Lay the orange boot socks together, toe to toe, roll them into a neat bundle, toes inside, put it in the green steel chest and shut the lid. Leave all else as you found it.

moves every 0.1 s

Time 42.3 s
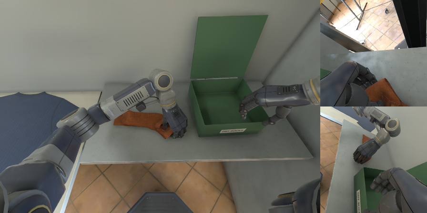C552 R578594308500600500412500547046t515517625i521577625m504577625r488578622l473580610e627590245 L514635319489599512435484575031t515478625i521433626m504432625r487432622l472432609e439600304 E500552

L498503500502500502500t500494500i500506500m500505500r500506500l500505500
L498502500503500502500t500493500i500506500m500505500r500506500l500505500
L498502500503500503500t500492499i500506500m500505500r500506500l501505500
L499502500506500505500t500491499i500506500m500505500r500506500l501505500
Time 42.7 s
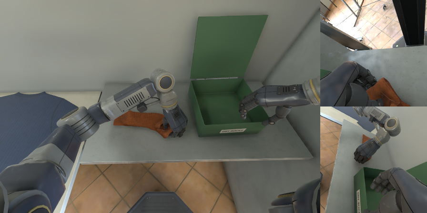C552 R578594308500600500412500547046t515517625i521577625m504577625r488578622l473580610e627590244 L514635319486598516436479574021t515475625i521439626m504438625r487440622l472438609e440599304 E500552

L500501499510500508500t500491499i500506500m500505500r500506500l500505500
L500501498512500510500i500506500m500505500r500506500l500504500
L500501498514500512500t500493500i500507500m500506500r500506500l500505500
L499501498515500513500t500493500i500507499m500506500r500506499l500505500
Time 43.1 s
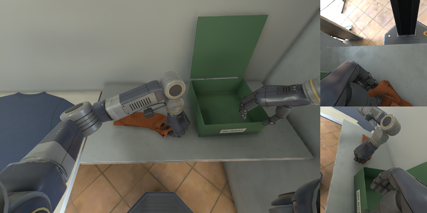C552 R578594308500600500412500547046t515517625i521577625m504577625r488578622l473580610e626590244 L514635319474592529440461570009t515469625i521446626m504443626r487446622l472443609e443595307 E500552

L499501499513500511500t500492499i500507498m500506499r500506499l500505500e513486508
L498498500505500504500t501494499m500506499l500505500
L497495501496500496500t501493498i500503499m500502499
L496493502491499491500t502480494i499509497m501504498
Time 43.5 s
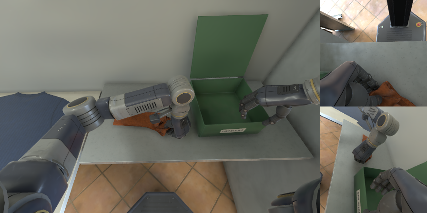C552 R578594308500600500412500547046t515517625i521577625m504577625r488578622l473580610e626590244 L513634320466585539444448565004t515468626i522448626m504448626r487452621l472450609e445592309 E500552

L496492503488499489500t503468487i498516493m501507495
L495491503487499488500t504461481i497522490m501510494
L495492503487499488500
L495492503487499488500
